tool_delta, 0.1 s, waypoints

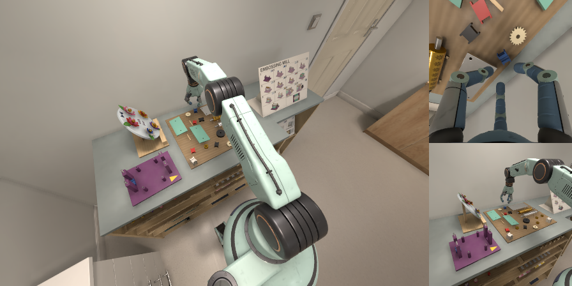R -114 596 726, -2 99 17, -60 -15 79, 38, tips 0 -23 146, 31 18 147, -20 11 147. Base. Camera 691, 0 82 57, 100 0 0

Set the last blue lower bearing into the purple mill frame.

R499500523499499500499t500500500i499499501m500500500 B500500500
